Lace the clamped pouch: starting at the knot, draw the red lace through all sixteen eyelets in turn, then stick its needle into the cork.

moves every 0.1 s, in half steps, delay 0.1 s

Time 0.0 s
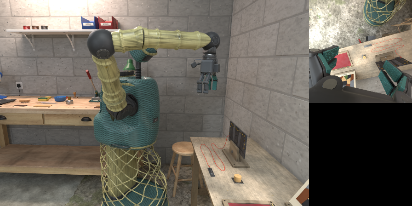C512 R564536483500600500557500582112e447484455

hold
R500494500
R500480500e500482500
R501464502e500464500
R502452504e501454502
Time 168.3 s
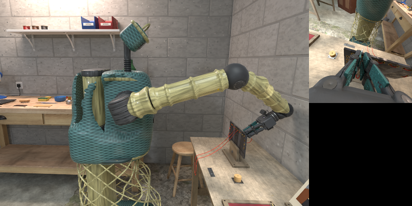C512 R638602518421561504506500600018e586517465

hold
R503498501499500498500
R513496498498500492500
R526500498498500483500e495490498
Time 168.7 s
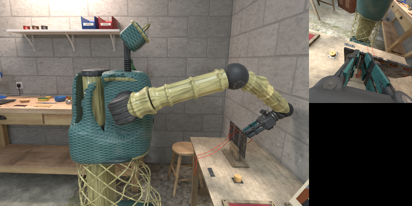C512 R639601518422563504506501600018e586516465

R537512498499500470500e493482495
R543524497499500462500
R539528499499500462500
R529530499498500468500
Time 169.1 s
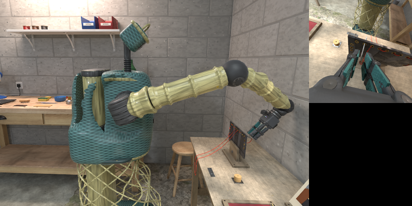C512 R647606517440580503506500600018e584512464

R511530499498500481500
R497524499500500491500
R496514500
hold
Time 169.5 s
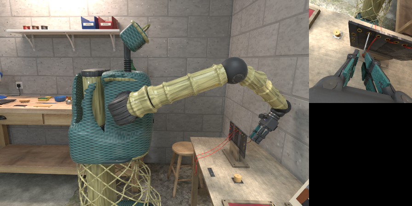C512 R648611517447585503505500600018e584510464

hold
hold
R497498504
R494496505500498500500
R495496504
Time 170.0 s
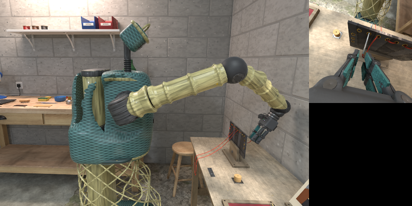C512 R648611518447585503505500600018e583510464

R499498503500498500482
hold
hold
hold
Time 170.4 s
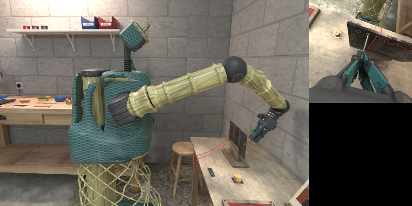C512 R648611518447585502504500600003e583510464

R498498501499500498500
R498488501499502485500
R496478500499502467500
R488468499498502459500e451410468
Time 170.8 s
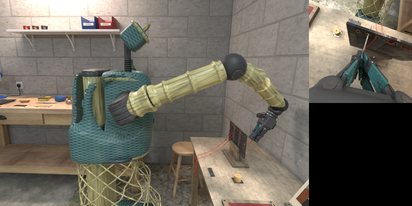C512 R648609518458591502505500600003e580502462

R480468501497502457500
R474474502499500461500
R469480500499500465500
R470486501498502472500
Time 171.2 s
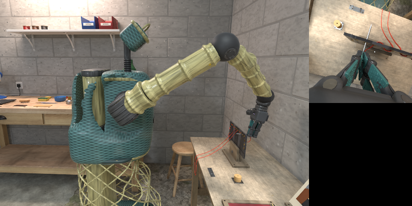C512 R642603518487599500505500600003e567482458

R474492502500502482500
R483496502500500491500
R491498500
hold
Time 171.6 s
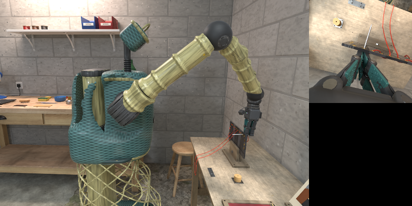C512 R638602518496600500506500600003e562475458

R498500501501500502512
hold
hold
hold
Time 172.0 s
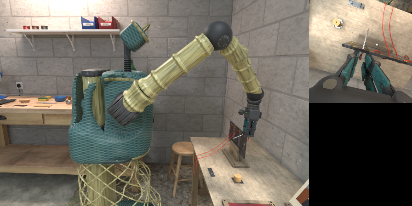C512 R638602518495600501506500600018e562476458

R501496502
R506478499
R506458499
R483454502499500503500e481480489
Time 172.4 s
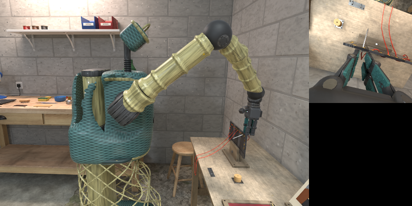C512 R639597518495600501506500600018e561474457

R453466503498500505500e475476485
R427482505500500509500
R413498504501500511500
R437518504
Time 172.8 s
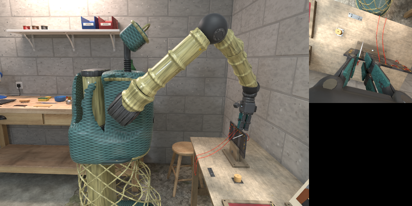C512 R625593519490599500506500600018e554468454

R472538502500500504500
R498546501
R508540498e524526499
R506522499e515518495
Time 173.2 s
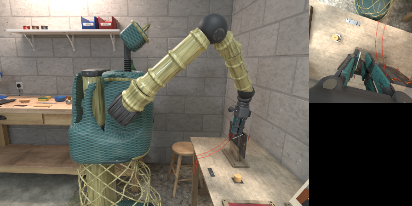C512 R622601519488599500506501600018e558471455

Re505506497
hold
hold
hold
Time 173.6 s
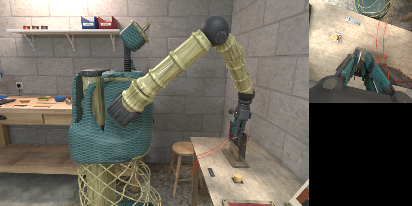C512 R622602519488599500506500600018e558472455

hold
R502500499501500502490
R506500499
R506502499
R504500500
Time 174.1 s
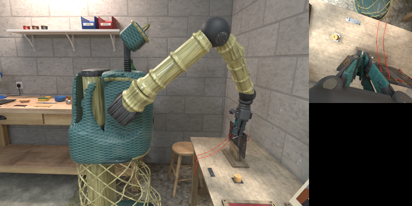C512 R623603519487599501506500600006e559473454

hold
hold
R500500500500500500494
hold
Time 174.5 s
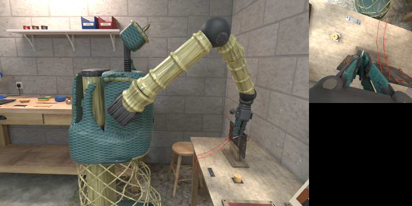C512 R624602519487599501506500600004e559473454

hold
hold
hold
R494500501501500506500
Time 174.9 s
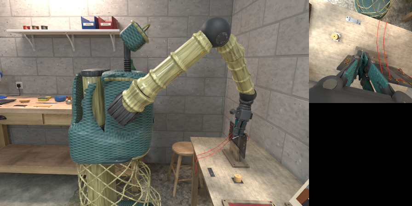C512 R624602519487599501506500600003e559473454

R487500502501500515500
R475500503501500524500
R464500504502500528500
R466498503502500523500
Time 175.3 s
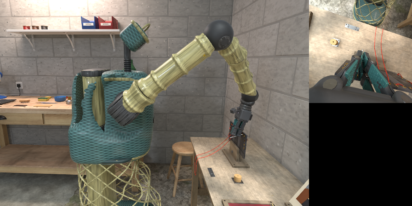C512 R618603519472596502506500600003e562477452

R470496503502500517500
R462494505502502517500
R451490508501504520500
R443488510502506521500e499506485
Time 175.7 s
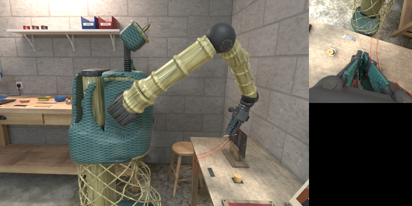C512 R610601520459591504508500600003e563479451

R437488513502508521500e498506481
R436492515501508515500e494496487
R439494521500510509500e489488492
R436496524500510504500
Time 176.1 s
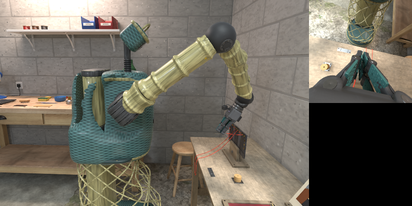C512 R596600524450586507514500599003e561478448

R434498523501510502500
R426498523501508502500
R420498523501506502500
R411498523e477476498
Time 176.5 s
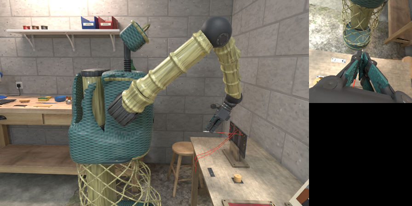C512 R580599529450586511521500598003e556472449

R406498521e478478500
R403498520e478476504
R403498520e479476508
R401498521e480476510
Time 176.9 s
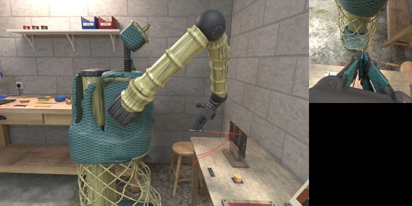C512 R560599534450586511521500598003e551466450

R403500520e482478513
R409500518e483480515
R417498516e486484513
R437498513e491490509
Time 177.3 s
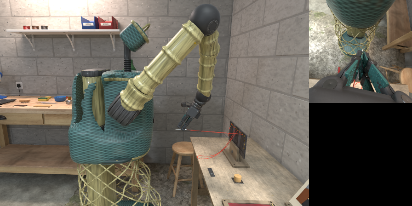C512 R539599538450586511521500598003e547461454

R460498509e495494507
R480500505e499500503
Re502502499
hold
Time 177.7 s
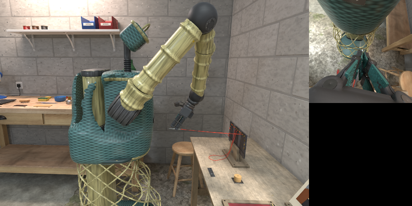C512 R534599539449586511521500598003e546460455

hold
hold
B497500500
B490500500
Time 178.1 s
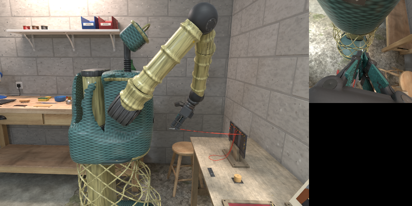C512 R534599539449585511521500598003e546460455

B483500500
B476500500
B468500501
B462500501
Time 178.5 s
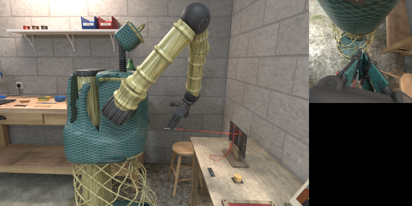C512 R523599540449585511521500598003e535460456

B456500501
B450500500
B445500500
B441500501
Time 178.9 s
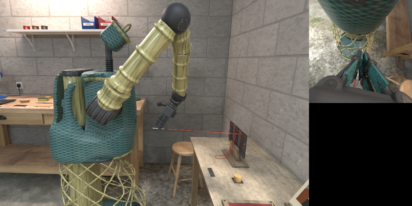C512 R502599541450586511521500598003e513460457

B437500501
B434500501
R496500500 B432500501
B430500500
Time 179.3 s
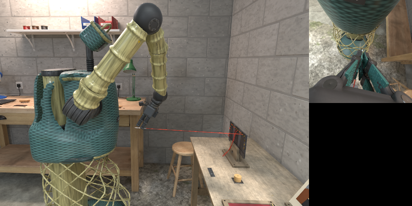C512 R473599543450586511520500598003e485460459

B429500500
B429500501
B430500501
B431500501
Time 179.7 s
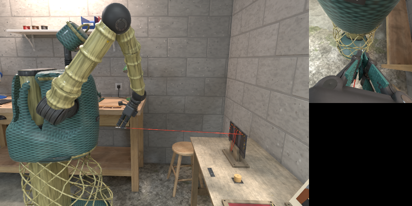C512 R442599545450586511520500598003e453460460

B434500501
B437500500
B441500500
B445500500
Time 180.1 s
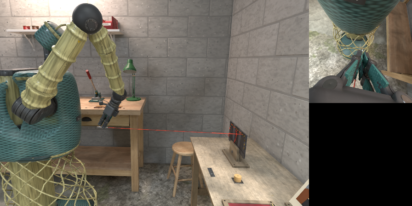C512 R413599546450586511520500598003e426460462

B450500501
B456500501
B462500500
B468500500
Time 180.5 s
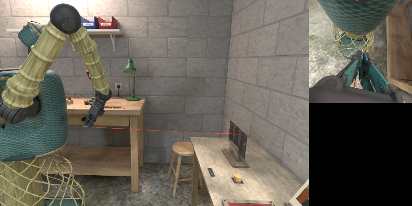C512 R393599547450586511520500598003e406460463

B475500500
B482500500
B490500500
hold
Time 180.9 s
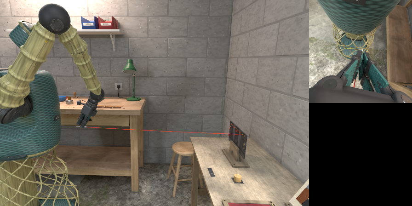C512 R385599548449586511520500598003e398460463

hold
hold
hold
hold
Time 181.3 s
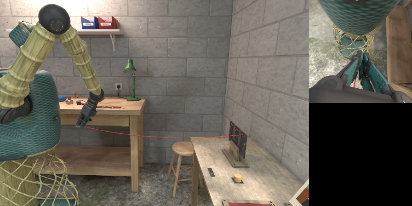C512 R385599548449585511520500598003e398460463

R496500502
R492500502
R489500501
R487500502
